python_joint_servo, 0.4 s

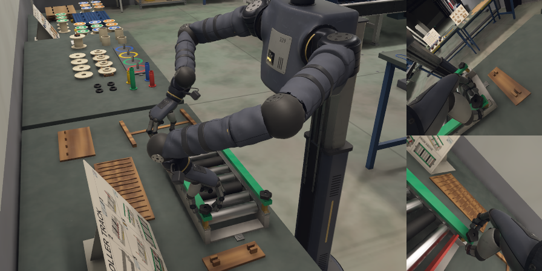R joints 59 54 -89 124 27 -65 71, 460 -163 115, -1 -1 -100, 98 20 -1, 38, tips 15 20 124, 24 72 126, 6 73 126, -10 42 56, -22 41 51. L joints 83 38 -109 79 110 -97 -146, 458 261 117, -1 1 -100, 100 -9 -1, 39, tips 14 -19 124, 24 -72 125, 6 -73 126, -10 -43 56, -22 -42 51. Torso joints 827. Base. Camera 756 1094 830, -29 -82 -49, -94 34 -2
right.servo_j([1.032, 0.944, -1.546, 2.161, 0.469, -1.143, 1.233])
right.gripper.move(0.038)
right.move_thumb(0.015, 0.020, 0.124)
right.move_index(0.024, 0.072, 0.126)
right.move_middle(0.006, 0.073, 0.126)
right.move_ring(-0.010, 0.042, 0.056)
right.move_little(-0.022, 0.041, 0.051)
left.servo_j([1.453, 0.661, -1.909, 1.385, 1.927, -1.688, -2.546])
left.gripper.move(0.039)
left.move_thumb(0.014, -0.019, 0.124)
left.move_index(0.024, -0.072, 0.125)
left.move_middle(0.006, -0.073, 0.126)
left.move_ring(-0.010, -0.043, 0.056)
left.move_little(-0.022, -0.042, 0.051)
torso.move(0.827)
base.move(0.000, 0.000, 0.000)

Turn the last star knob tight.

right.servo_j([1.281, 1.029, -1.779, 2.026, 0.999, -0.617, 0.356])
right.gripper.move(0.039)
right.move_thumb(0.015, 0.019, 0.124)
right.move_index(0.024, 0.073, 0.126)
right.move_middle(0.006, 0.074, 0.126)
right.move_ring(-0.010, 0.040, 0.062)
right.move_little(-0.021, 0.039, 0.055)
left.servo_j([1.411, 0.821, -1.839, 1.397, 2.126, -1.460, -2.087])
left.gripper.move(0.040)
left.move_thumb(0.015, -0.020, 0.124)
left.move_index(0.024, -0.074, 0.125)
left.move_middle(0.006, -0.074, 0.125)
left.move_ring(-0.010, -0.040, 0.064)
left.move_little(-0.022, -0.040, 0.057)
